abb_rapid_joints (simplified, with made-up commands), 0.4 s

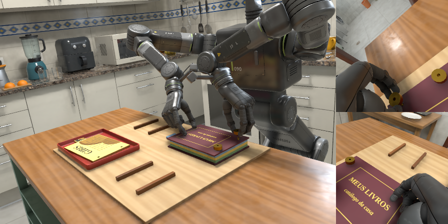R joints 114 35 -123 122 -136 33 -70, 431 -2 56, -13 45 -88, 96 28 0, 31, tips 17 15 124, 16 79 125, 6 44 72, -10 40 64, -21 39 58. L joints 120 23 -120 116 97 -100 170, 394 171 74, 0 0 -100, -9 -100 0, 16, tips 15 -32 124, 24 -64 125, 7 -62 125, -10 -42 56, -22 -42 51. Torso joints 241. Base. Camera 1059 671 395, -61 -74 -29, -75 65 -12
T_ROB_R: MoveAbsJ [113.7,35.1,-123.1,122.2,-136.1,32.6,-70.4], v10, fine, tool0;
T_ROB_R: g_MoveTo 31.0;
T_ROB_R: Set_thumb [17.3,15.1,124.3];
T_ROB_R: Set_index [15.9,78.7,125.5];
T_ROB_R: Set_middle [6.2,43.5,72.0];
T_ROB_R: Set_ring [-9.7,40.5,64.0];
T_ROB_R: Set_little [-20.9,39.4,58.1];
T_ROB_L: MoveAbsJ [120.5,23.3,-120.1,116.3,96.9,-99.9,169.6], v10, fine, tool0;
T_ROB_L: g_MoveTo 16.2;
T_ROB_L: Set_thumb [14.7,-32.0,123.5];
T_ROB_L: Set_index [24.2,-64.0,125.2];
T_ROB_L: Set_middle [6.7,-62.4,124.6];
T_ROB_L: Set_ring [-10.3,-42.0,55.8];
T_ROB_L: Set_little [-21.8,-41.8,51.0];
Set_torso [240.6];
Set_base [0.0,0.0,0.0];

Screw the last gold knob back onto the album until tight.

T_ROB_R: MoveAbsJ [113.2,35.0,-123.1,122.2,-136.6,33.1,-70.1], v10, fine, tool0;
T_ROB_R: g_MoveTo 31.7;
T_ROB_R: Set_thumb [14.8,15.3,124.4];
T_ROB_R: Set_index [15.4,79.1,125.6];
T_ROB_R: Set_middle [6.2,43.6,71.5];
T_ROB_R: Set_little [-20.6,39.5,58.3];
T_ROB_L: MoveAbsJ [130.7,13.9,-134.3,111.6,111.3,-86.3,172.1], v150, fine, tool0;
T_ROB_L: g_MoveTo 1.3;
T_ROB_L: Set_thumb [16.8,-43.8,120.8];
T_ROB_L: Set_index [22.9,-56.6,123.2];
T_ROB_L: Set_middle [5.7,-56.4,121.6];
T_ROB_L: Set_ring [-10.5,-42.2,55.6];
T_ROB_L: Set_little [-21.4,-41.9,51.6];
